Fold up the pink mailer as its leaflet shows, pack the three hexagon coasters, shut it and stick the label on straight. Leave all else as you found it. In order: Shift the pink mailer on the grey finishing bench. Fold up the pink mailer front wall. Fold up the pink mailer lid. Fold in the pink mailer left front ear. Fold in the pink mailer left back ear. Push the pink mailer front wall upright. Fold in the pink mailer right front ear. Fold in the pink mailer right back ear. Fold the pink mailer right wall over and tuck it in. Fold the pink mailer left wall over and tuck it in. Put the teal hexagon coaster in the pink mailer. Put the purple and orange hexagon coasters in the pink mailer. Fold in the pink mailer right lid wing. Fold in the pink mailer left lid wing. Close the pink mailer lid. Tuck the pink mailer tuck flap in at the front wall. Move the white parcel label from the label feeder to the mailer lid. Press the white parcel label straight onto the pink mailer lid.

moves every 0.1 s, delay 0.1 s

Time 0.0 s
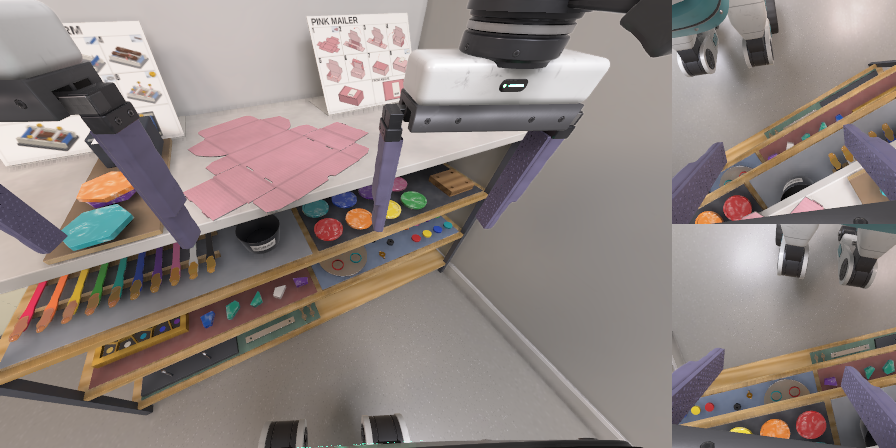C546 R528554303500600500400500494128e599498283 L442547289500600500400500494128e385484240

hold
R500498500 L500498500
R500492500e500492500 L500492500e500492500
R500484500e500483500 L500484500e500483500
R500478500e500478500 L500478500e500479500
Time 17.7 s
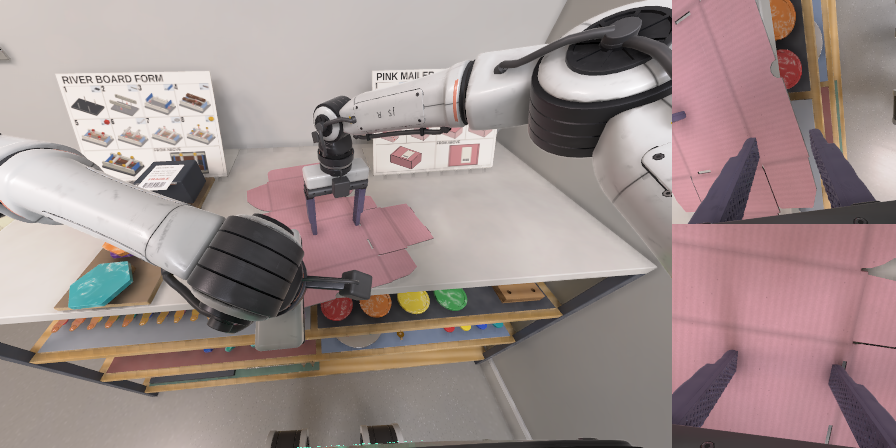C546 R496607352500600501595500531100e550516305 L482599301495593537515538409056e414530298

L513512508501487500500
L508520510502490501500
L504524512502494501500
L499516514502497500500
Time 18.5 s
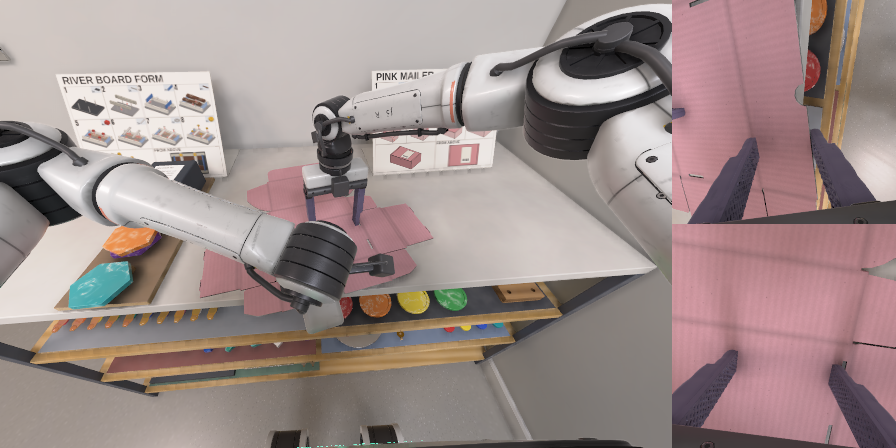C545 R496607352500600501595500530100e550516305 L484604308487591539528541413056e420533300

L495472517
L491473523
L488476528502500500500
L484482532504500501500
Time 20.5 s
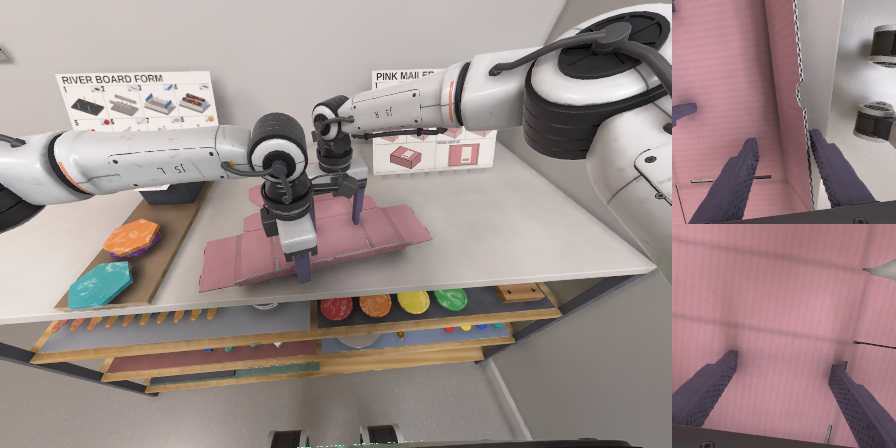C546 R496607352500600501596500529100e550516305 L479600317498600507531508405056e408534296

hold
R501512497499498500470 L500500502499500500460
L500500502499500500460
L501501501500500500460
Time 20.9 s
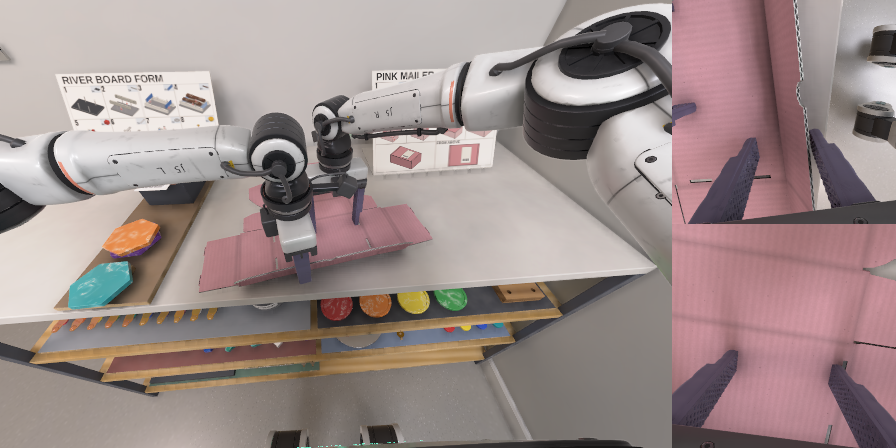C546 R496607352500600501596500529100e550516305 L479600318498600507531507405052e408534296

L500501500500500500460
L500501501500500500470
hold
hold
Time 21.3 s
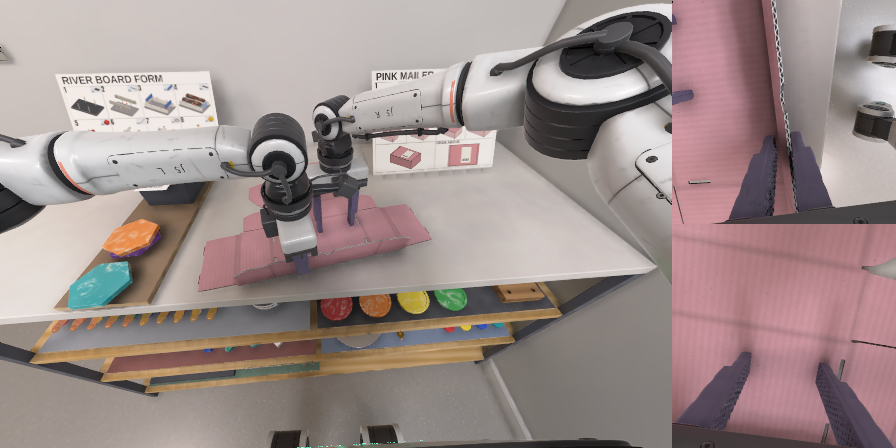C546 R496607352500600501595500530071e550516305 L479600317498600507531507405008e408534296

hold
R501508499 L499501499499500500500
R505489499 L498499498499501498500
R510467500499500502500 L497497497499504497500
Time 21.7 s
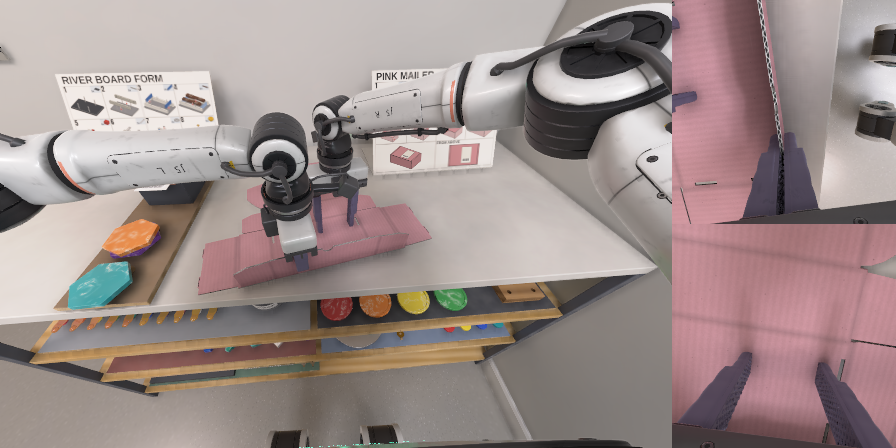C546 R496606351500600500595500530069e550516305 L479600317498600508529508405002e408534295

R516456504499502509500 L497494496500506496500
R522462506498503514500 L497493495500507496500
R525471509497503517500 L496493495499508496500
R524477510496503518500 L494494494499509496500
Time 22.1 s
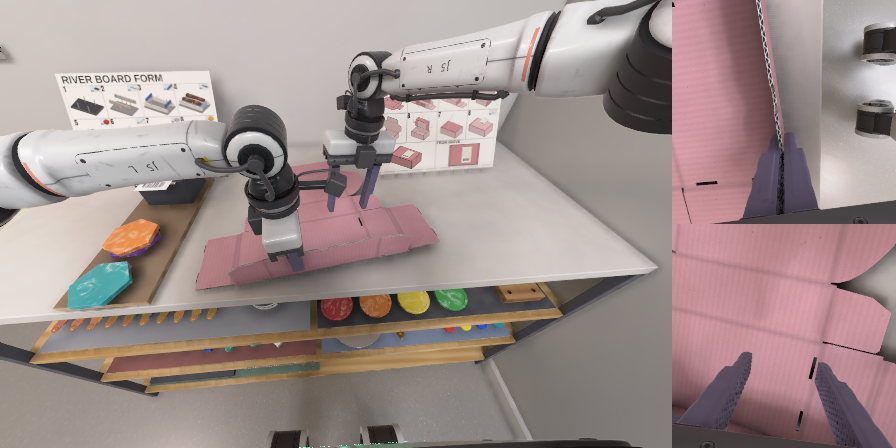C546 R506588354481598498595518526070e569509302 L477597315505600507519506402002e401534292

R523479509496504518500e542506492 L494494494500509495500
R524479509497504518500 L494493494500508495500
R524479509497503518500 L494492493499508496500
R524479509497503518500 L494492493499508495500
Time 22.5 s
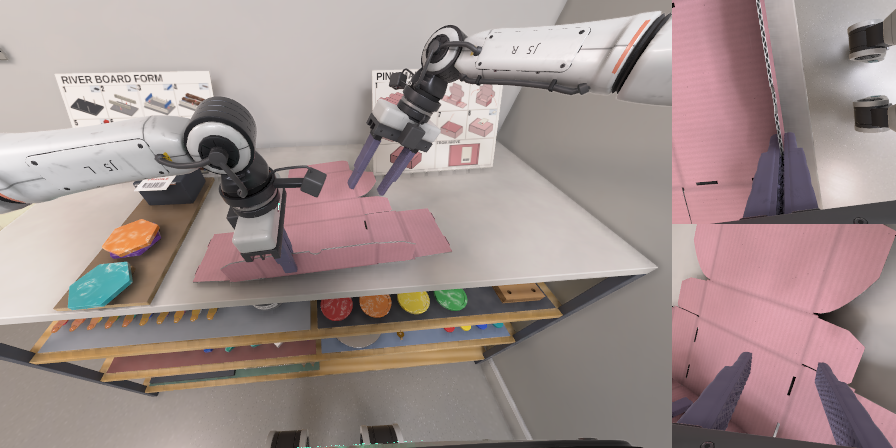C546 R516579358455589495587545520070e587514299 L475594312513599506506505400002e394535288

R524478510497504518500 L494492492499508494500
R524478510497504518500 L493490491499507494500
R525478510497504518500 L493489489498506493500
R524479510497504518500 L493488488498505492500
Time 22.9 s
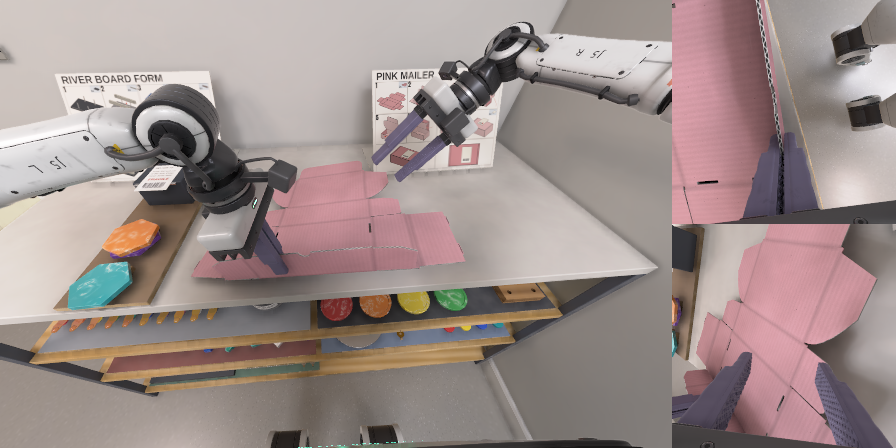C546 R527569363431573494572569512070e597521296 L472589308522597502495504400002e387536282

R520485509499507517500 L493488488498505493500
R516493508501510515500 L494489489498504494500
R511501507502512512500 L497493493498502496500
R507507507503514510500
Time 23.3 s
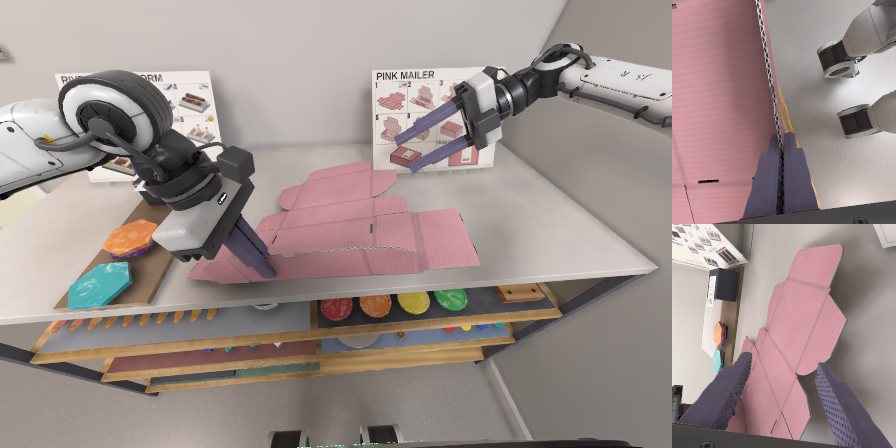C546 R534564367418556503557582505070e604526292 L469585304530595499490502401002e381536277

R504513506503516509500
R503515505504517508500
R502515504504517508500
R501516504504517508500
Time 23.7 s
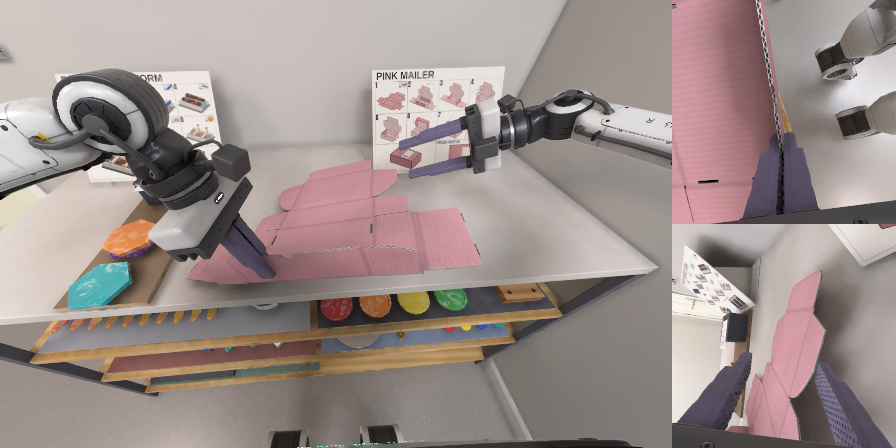C546 R536571369415543529544590496070e619534279 L469585304530595499490502401002e381536276

R499518507504516508500
R494520508503514508500
R481521511499503507500e491516512 L500500500500500499500
R469520513496492505500e475513532
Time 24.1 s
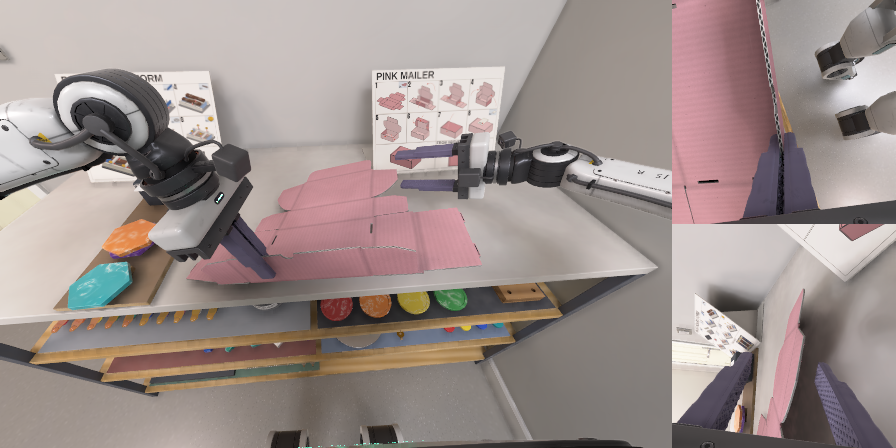C546 R532580373416532544532595492070e621542277 L469585304530595499490502401002e381536276

R464516513495486503500
R466514511494483502500
R469512510495483501500 L500500500
R471510509496485501500
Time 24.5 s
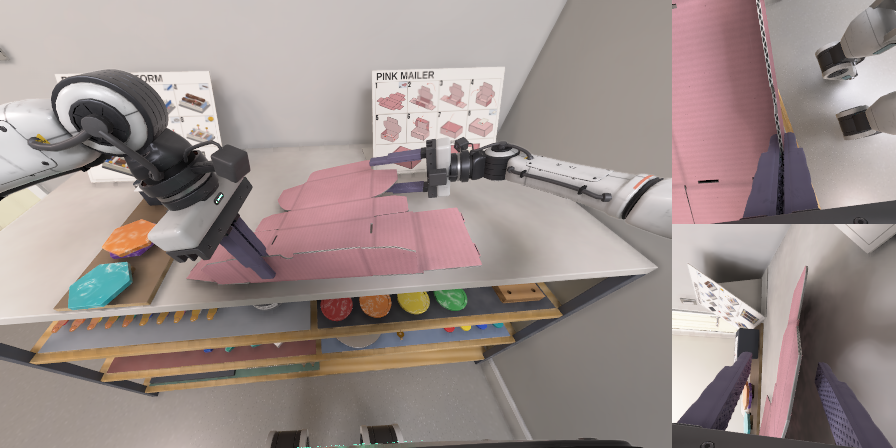C546 R519585377408531523530595491070e608546290 L469585304531595499490502401002e381536276

R480507506497490501500
R492503503
hold
hold
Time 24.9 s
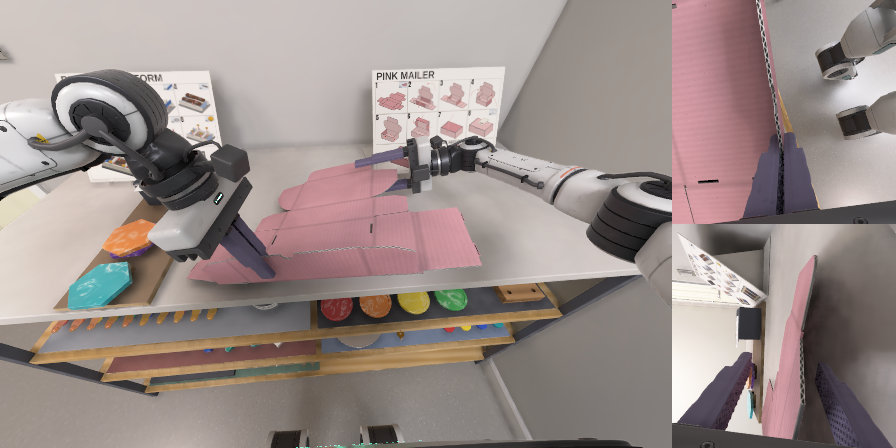C546 R511588379405531511530595492070e591550300 L469585304531595499490502401002e381536276

hold
R500500500
hold
L500500499
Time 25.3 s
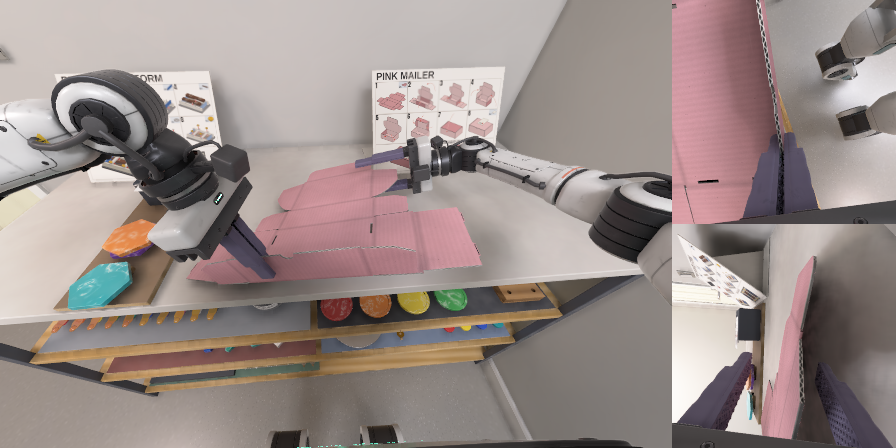C546 R512588379405531511530595492070e591550300 L469585304531595499490502401002e381536276

hold
hold
R500500500499500500460
R500500500499500500460
R500500500500500500460
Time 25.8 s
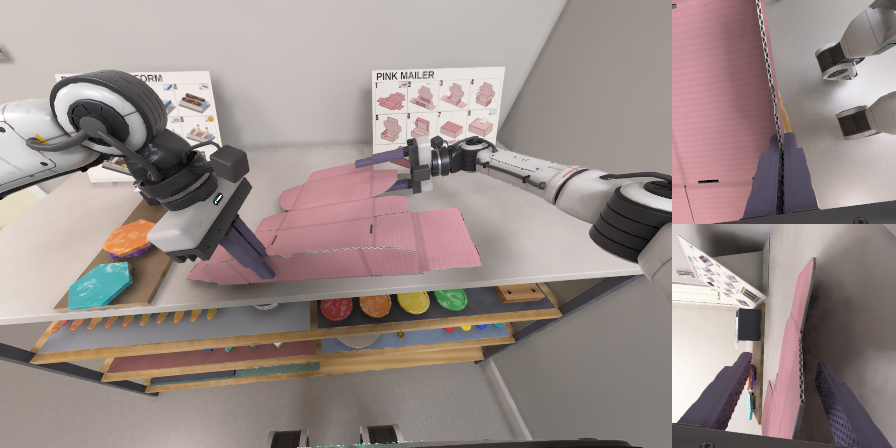C546 R512588379406531511530595491070e591549300 L469585304531595499490502401002e381537276

R500500500501500500460
R500500500500500500460
R500500500500500500470
hold
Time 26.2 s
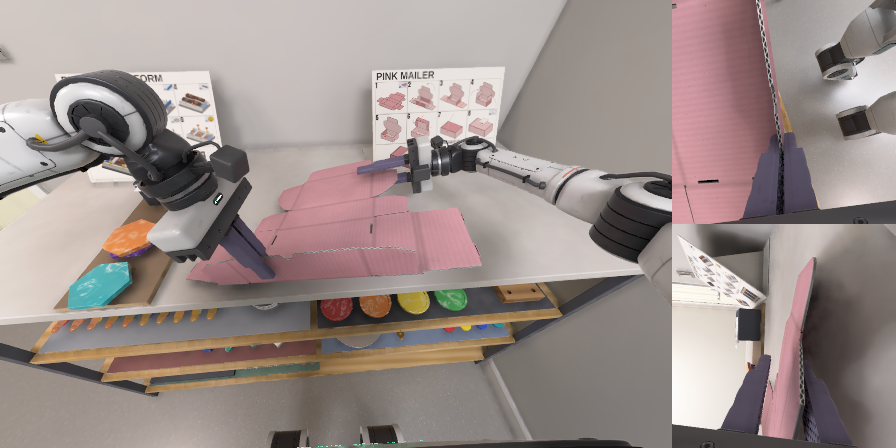C546 R512588379406531511530595491017e591549300 L469585304531595499490502401002e381537276

hold
hold
R498493501504498500500 L501500501500499500500
R494482503512495500500 L502502502500499501500
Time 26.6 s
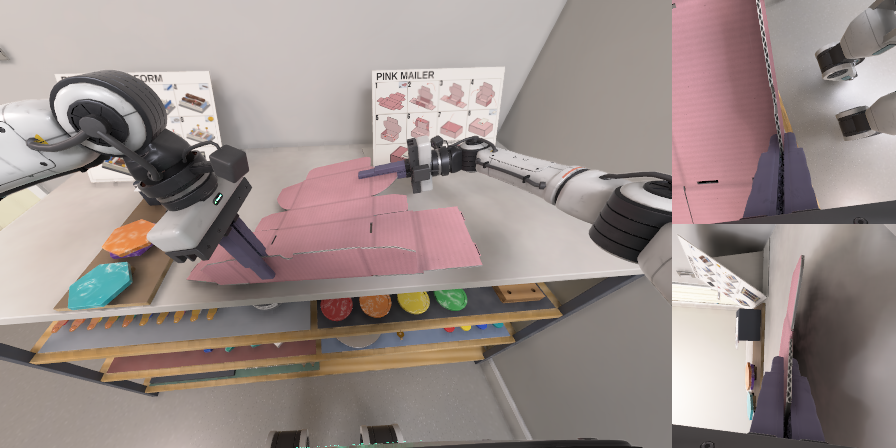C546 R512587379405531511530595492002e591549300 L469585304531595499490502401002e381537276

R491475503517493500500 L502503504500499502500
R491475502518493501500 L502504504501498502500
R492478501517493501500 L502504505501498503500
R492480499517493501500 L502504506501498503500
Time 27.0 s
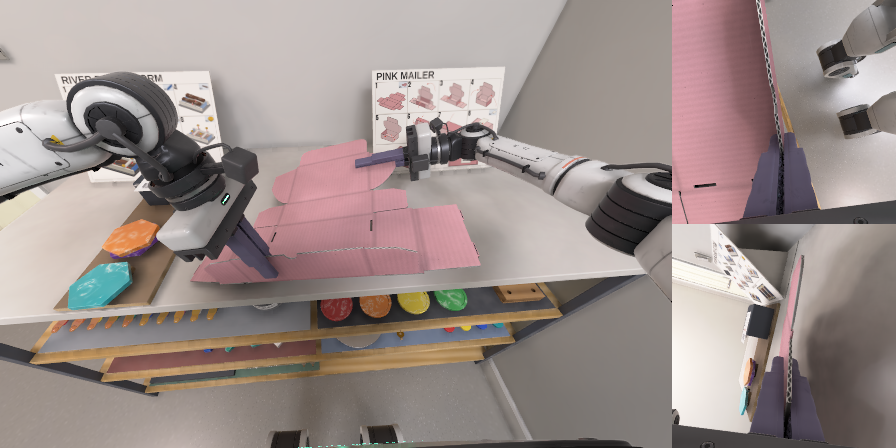C546 R508578380405528510529594515002e590547301 L470586305529596500491502400002e382536278

R493483497518493501500 L502505506501497503500
R493485495518492501500 L503505506501497503500
R494487493518492502500 L504505507501496503500
R495489492518492502500 L503505508502496503500
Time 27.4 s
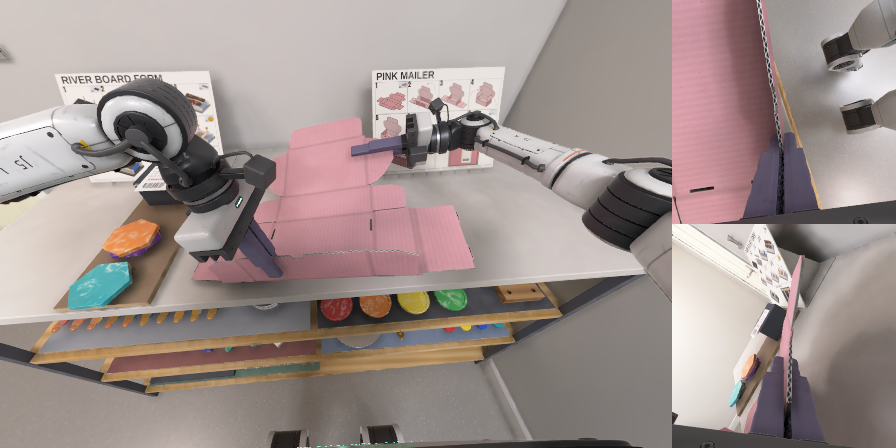C546 R505569380403523508524586546002e588547302 L471589307523597501493502400002e387536282

R495490490517493502500 L503505509502496503500
R496492488517493502500 L504505509502496503500e509496507
R497495487517493502500 L504505510502495503500e510494507
R497496486517493502500 L504505511503495503500
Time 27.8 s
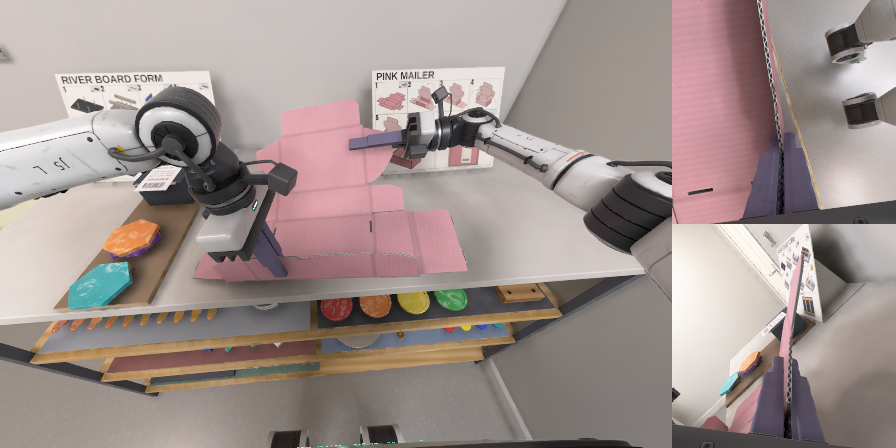C546 R504565378402517506517572567002e590548301 L473592309518598502495503400002e390535284

R497497485517493503500 L504505511503495503500
R499498485517493503500e504505497 L504505510502496504500
R500499484517494503500e507504496 L504506510502496504500
R501501483516495503500 L503506509502496504500
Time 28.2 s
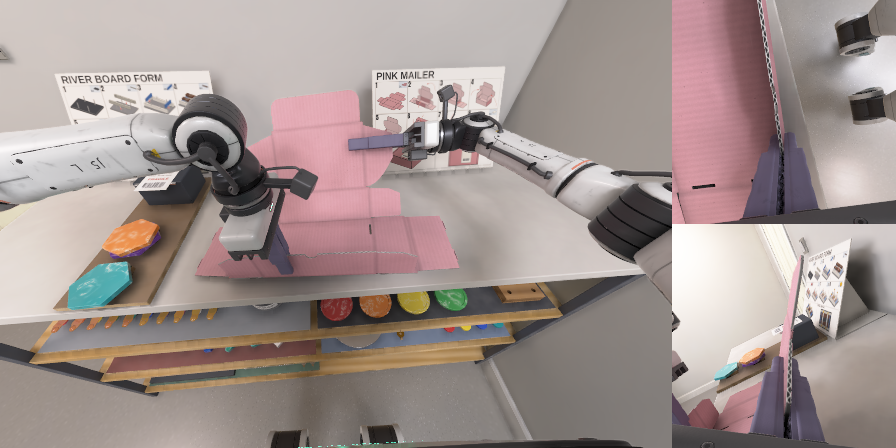C546 R503562372401510502506549587002e593550299 L474595312511599504499504400002e396534289

R502503483516495503500 L503506509502496504500
R503504483517495504500 L503507509502496504500
R504505480517495504500 L503508510502496504500
R504506477517495504500 L504508510502496505500
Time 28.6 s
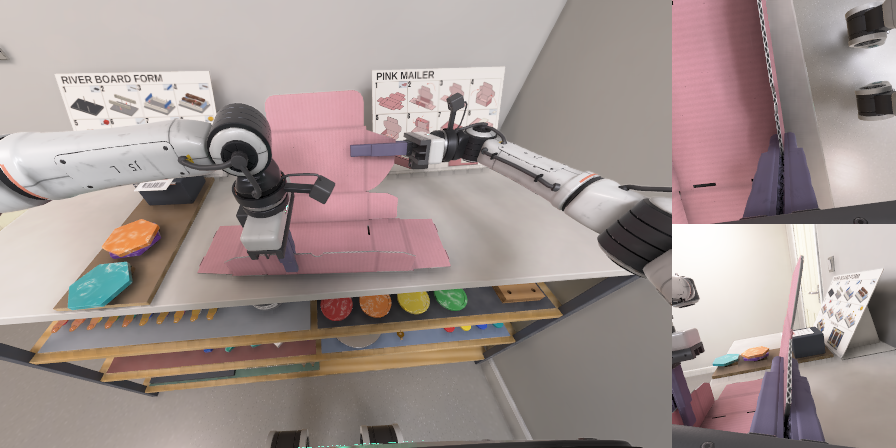C546 R505562365400504498499523597002e598556295 L476599316504600506503506400002e401534292

R504509469515496503500 L503506508502496504500
R504513459512497502500
R502511475507498500500 L500501503501499500500
R500509507
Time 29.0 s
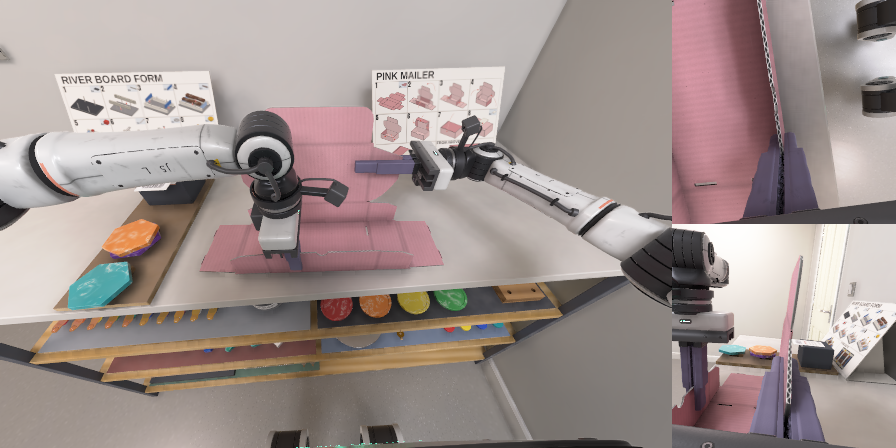C546 R506565352400499495495498600002e606561288 L477600318500600507506507400002e404534294

R499507521
R499509512
hold
hold
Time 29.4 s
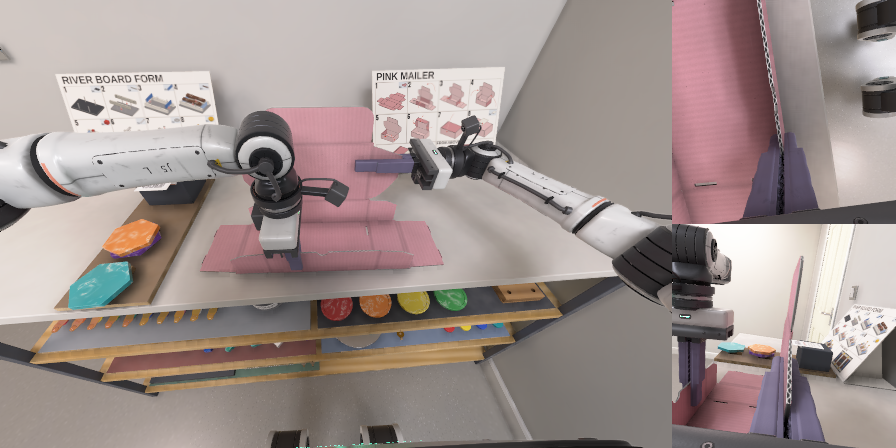C546 R506564357400500494494499600002e602560292 L477600318500600507506507400002e404534294

L500501501500500500500
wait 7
L500501501500500500510
L500501501500500500508
hold
hold
L500500501
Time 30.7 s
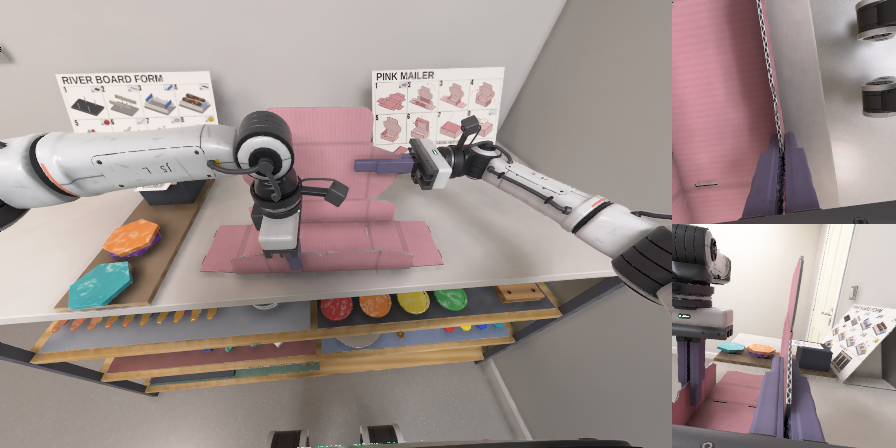C546 R506564357400500494494498600002e602560292 L477600318500600507505507400013e404534294

R500508499 L500490500500499500500
R501507497 L499477499
L498469498
L498468497
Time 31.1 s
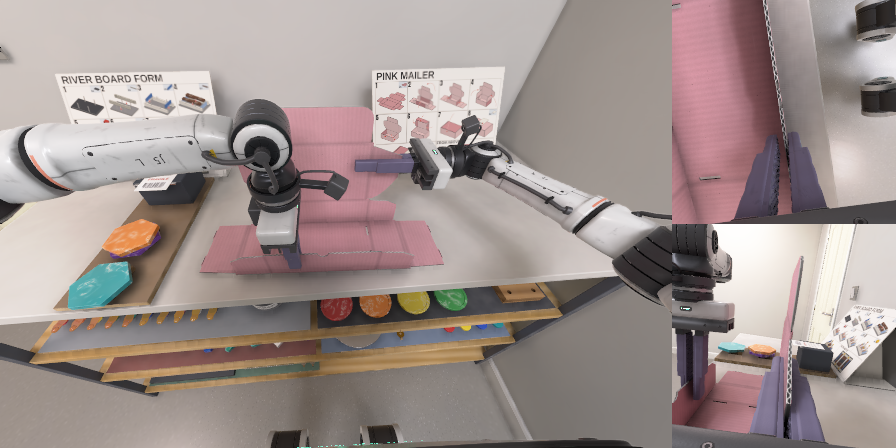C546 R506564356400499494494498600002e602560291 L476594318500600507506507400010e404530293

R500507500 L491479486503500499500
L480494471506501498500
L472505465507501497500
L470511468507501497500
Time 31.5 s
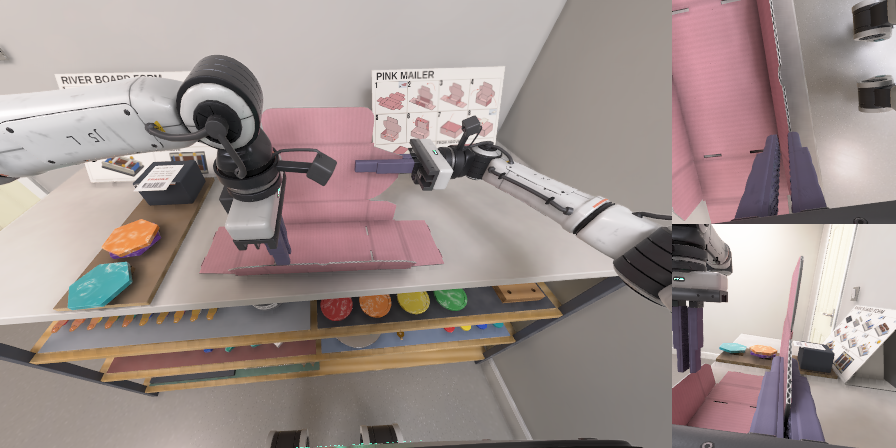C546 R506564356400500493493498600002e602560291 L470587309502599514506513401010e393528286

L470523480505501498500
L470534495504500500500
L473535509
L477527520501500501500
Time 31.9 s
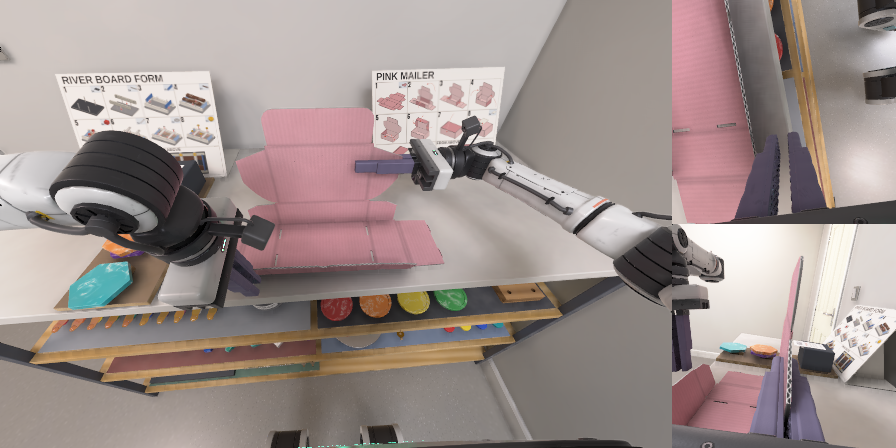C546 R506564356400500493493498600002e602560291 L457598302505597522505522403010e379536274

L481517529
L486509535499500500500e496501497
L493505538496500498500
L499508539492500498500
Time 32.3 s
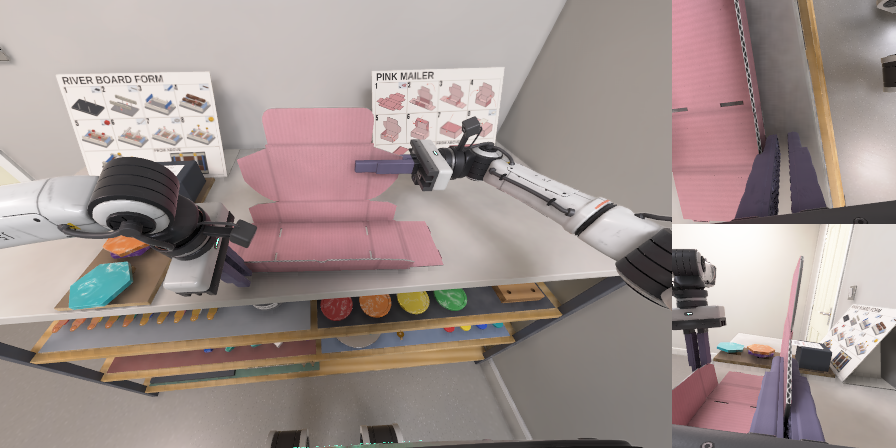C545 R506565357400500497497498600002e603561291 L450603315506597522505522402010e377538273

L510509538491500497500
L521510534491499497500
L529510525492499498500
L534501516493500499500
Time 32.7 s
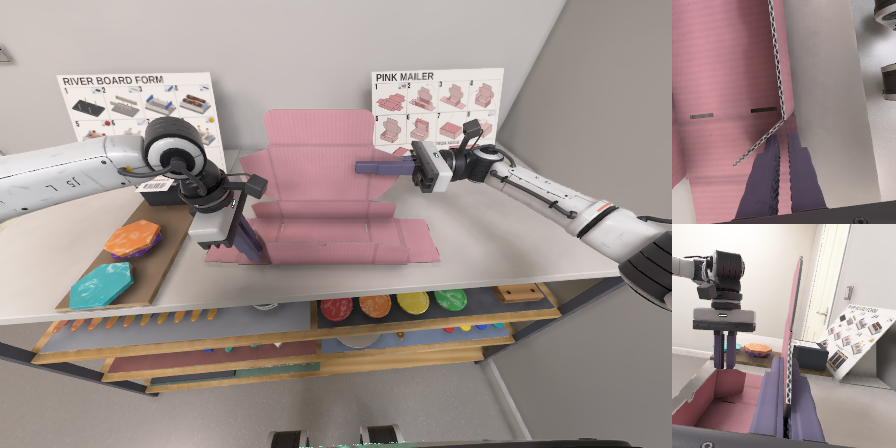C546 R507565357400499496496498600002e603560291 L456605329510599508505508400010e388540284

L534497503494500501500
L532498493495499503500
L526500485495499504500
L521499482496500504500
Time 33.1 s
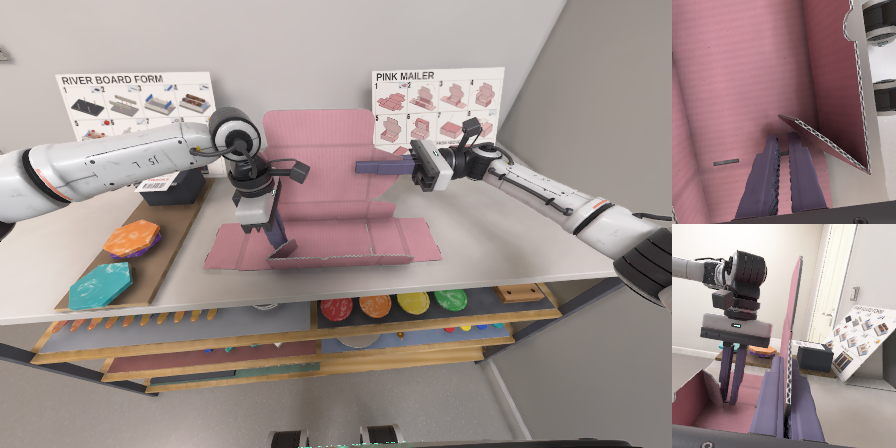C546 R506565356400499494494498600002e602560291 L470604330507600498505498400010e402539292

L509488495502500501500
L496472513510500497500
L488460516513500496500e480478488
L488455509511500496500
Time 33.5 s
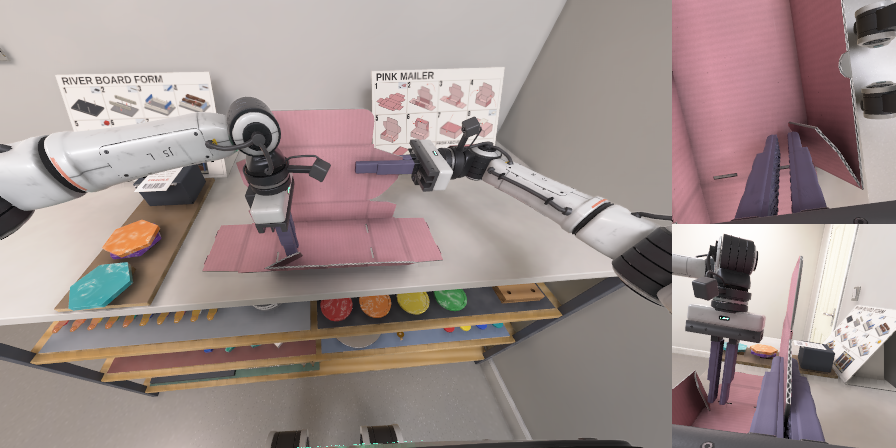C546 R506565356400499493493498600002e602560291 L472598329506600503505503400010e401536292

L480469511509501495500
L465490519509502494500
L456502523509502493500
L455504524508502492500
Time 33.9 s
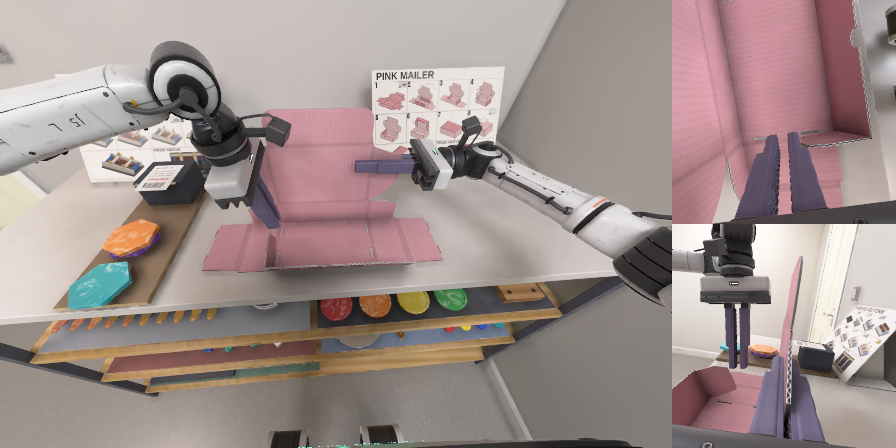C546 R506564356400499493493498600002e602560291 L462585335514597519505519402010e389531284

L456504525508502492500
L458505526509502492500
L468510532508502494500
L480517539506501495500
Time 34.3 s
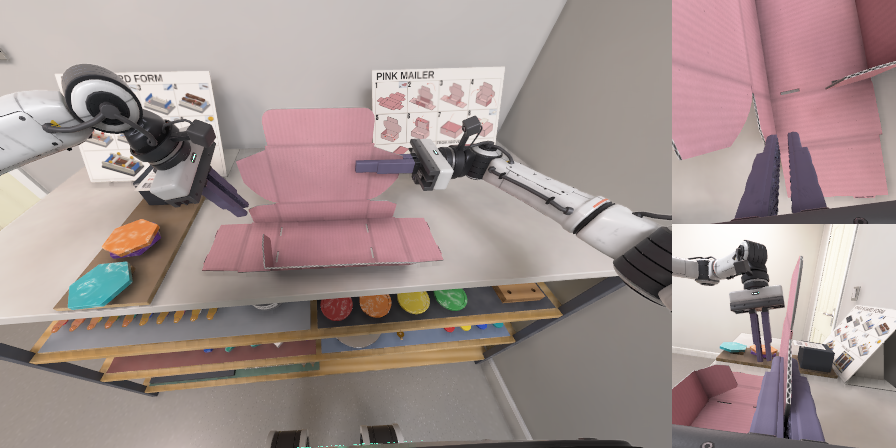C546 R506564356400499493493498600002e602560291 L441587347528590533505533406010e374539269

L499523539504501496500
L515527531
L520522509502499501500
L517513483502498504500e498497498
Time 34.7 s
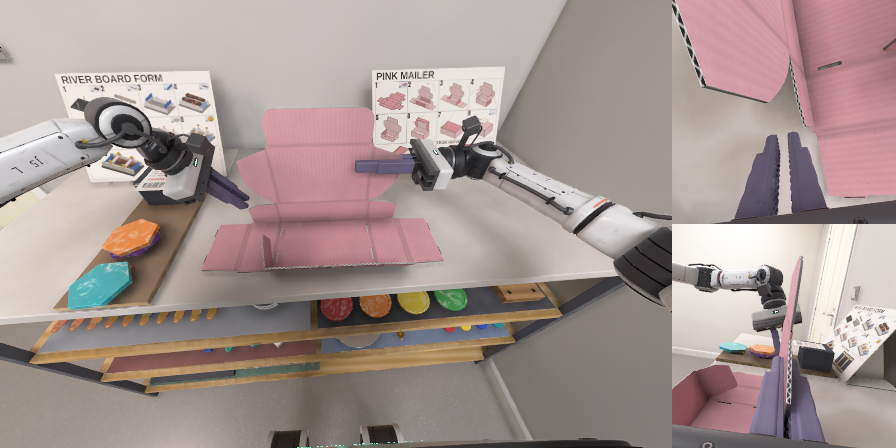C546 R506564356400499493493498600002e602560291 L440596361533587536505537407010e378543273

L515505468502497507500e494494493
L516501466501497508500e498493498
L523501469499497509500e507493509
L529500474499496510500
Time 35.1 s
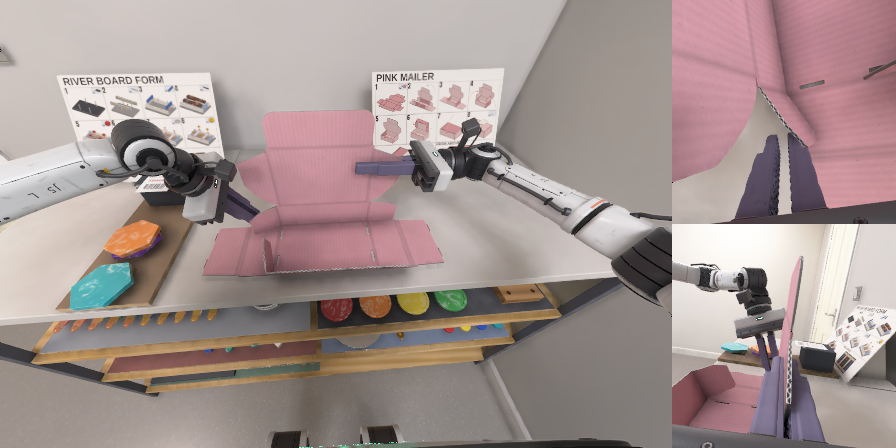C546 R507564356400499492492499600002e602560292 L448599349521589540505540409010e378541274

L534499483499496509500
L535498491500497507500
L533497500500498505500
L530497509500499503500
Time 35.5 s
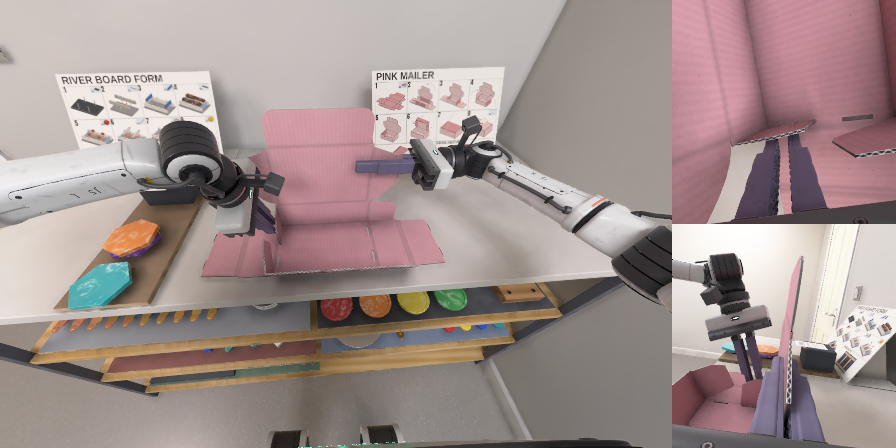C546 R506564356400500492492499600002e602560292 L463598343508591541505540409010e391538286

L525498517501499502500
L519499521
L511499516
L505499507500501499500
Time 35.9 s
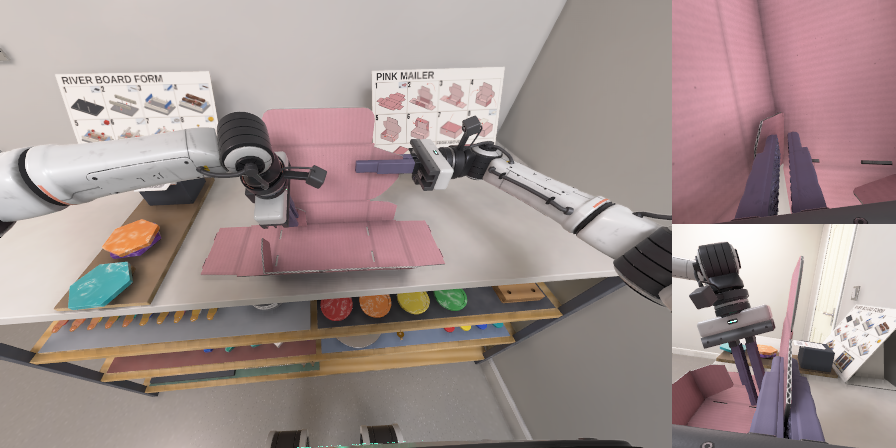C546 R507564357400500495495498600002e603560291 L472597350504591541505541409010e401538292

L503500503
hold
L502499502501501499540
L500491496502497496540
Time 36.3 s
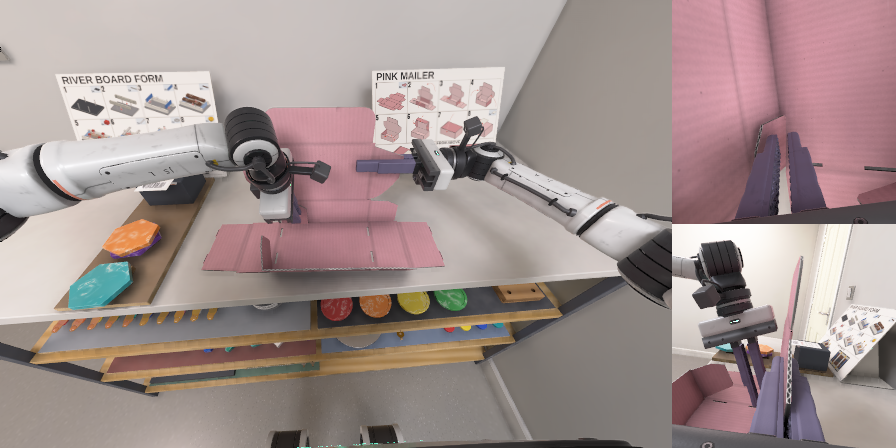C546 R507564357400500496496498600002e603560291 L472597350504591541505540409010e401538292

L498480489504492492540
L494473484506489490540
R498507498 L494472483506489489540
L494480487505489489527
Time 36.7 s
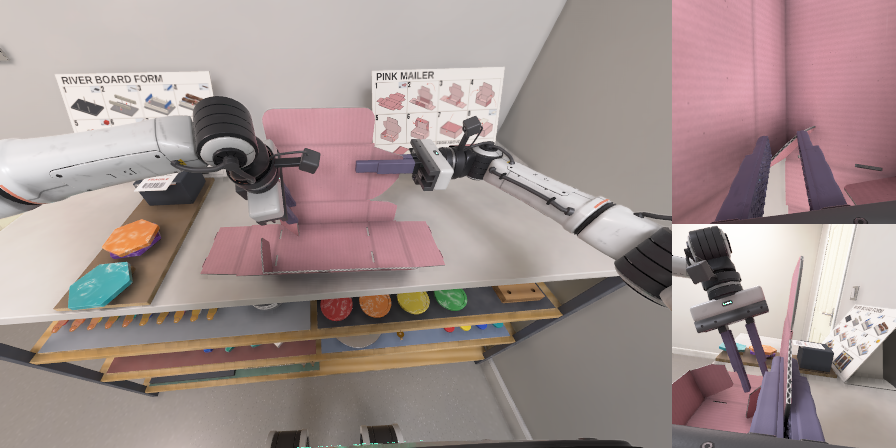C546 R506564356400500494494498600002e602560291 L471586344510587549524546414050e393536287

L494490492505488489500
L495496495505487489500
R499507499 L495496496505487488500e486505489
L495496495505488488500e487504489
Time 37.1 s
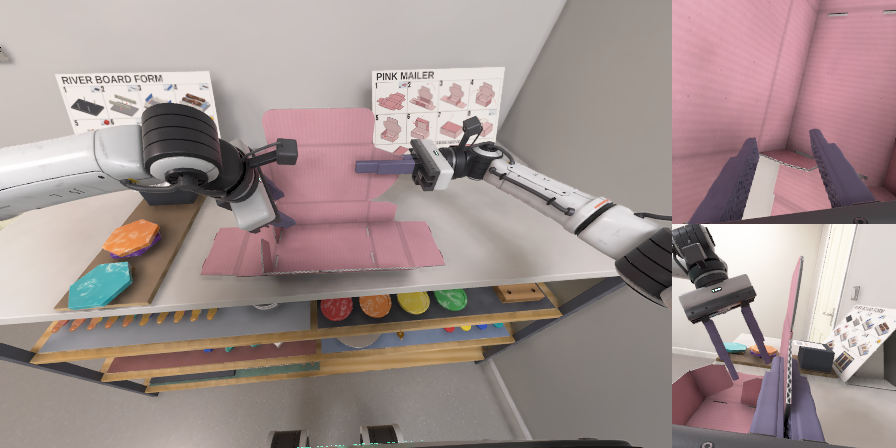C546 R506564356400500494494498600002e603560291 L469583341515580559548546425056e387538282

L494496495506488489500
L494496496506487489500
R499507499 L494496496505487488500
L494496496505487488500
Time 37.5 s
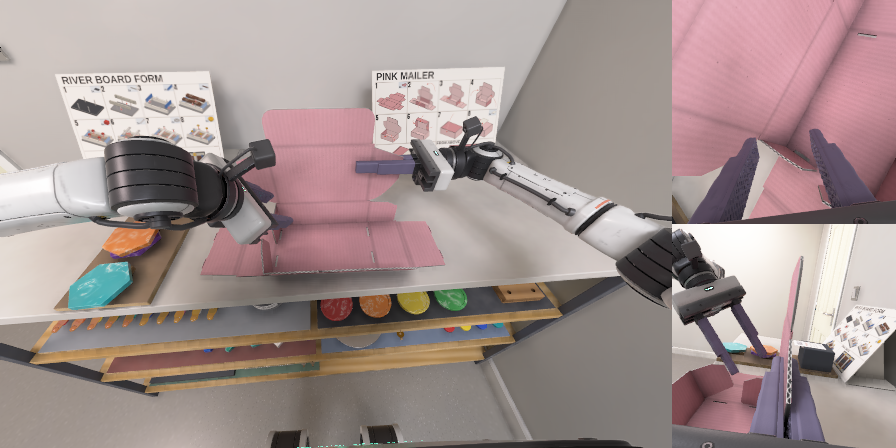C546 R506564356400500494494498600002e603560291 L466581339516571568569542441056e382541278

L493496496506487489500
L494498496506487489500
R499507499 L495500497505488489500
L495505498505488489500
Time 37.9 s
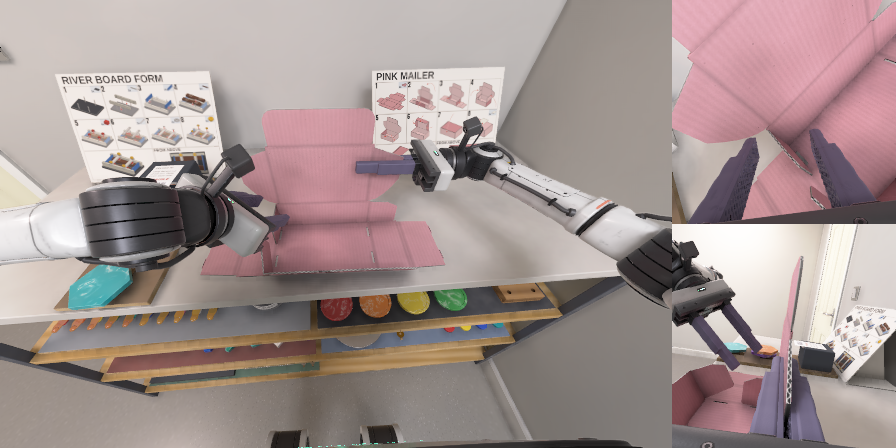C546 R507564355400500494494498600002e603560291 L463579337513562577585533459056e380546275

L496509499506487488500
R499507499 L496514500506487488500
L497517501506487489500e506520502
L502515500505490491500e508493511
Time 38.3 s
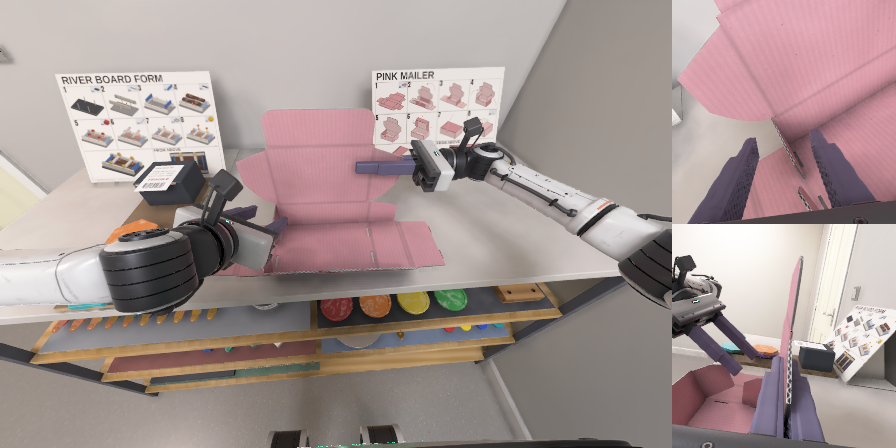C546 R507564355400500494494498600002e603560291 L462584336508554584595521477056e381553275

L502512500503494494500e509459517
L501510501502495495500e515439521
L498510501501495496500e522435520
L497511500500495496500e532439518
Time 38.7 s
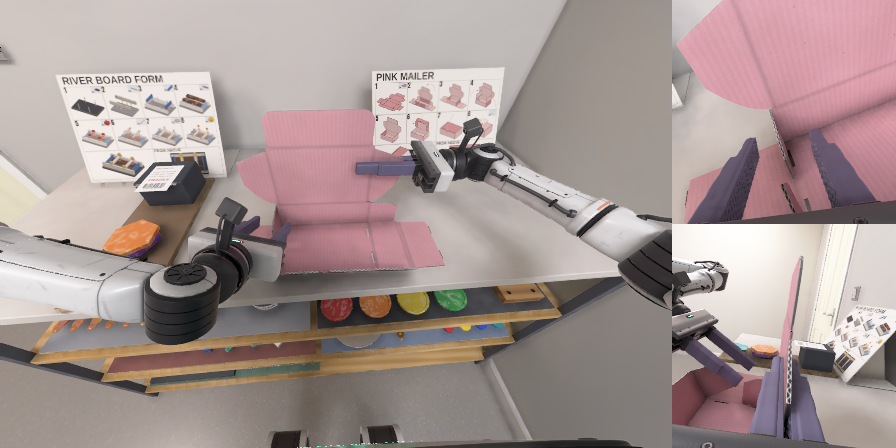C546 R507565355400500494494498600002e603560290 L463590337505547588599512489056e389533284

L496514501500494496500e542445517
R499507499 L497521502502493495500e562450521
L497527503503492494500e571469522
L497527504503491493500e559493519
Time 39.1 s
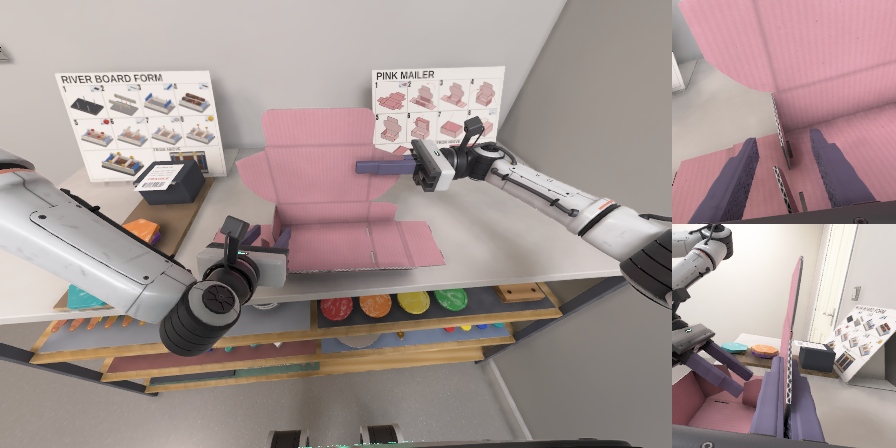C546 R506564355400500494494498600002e603560290 L461597337500544590600504498056e413512293

L499519505500494495500e528504510
L501508508e501503502
R499507499 L500503512497499500500e489501498
L501503514496499501500e487500497
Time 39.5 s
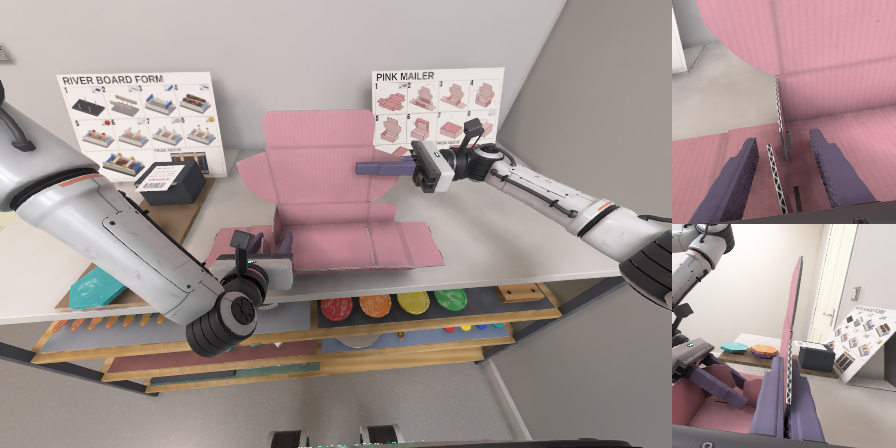C546 R507565355400499494494498600002e603560290 L461602340498545589600499503056e418513295

L501503515496499500500e488501497
L501502515497500500500e490503497
R499507499 L501502514498500501500e492505499
L501502512498500501500e492506499
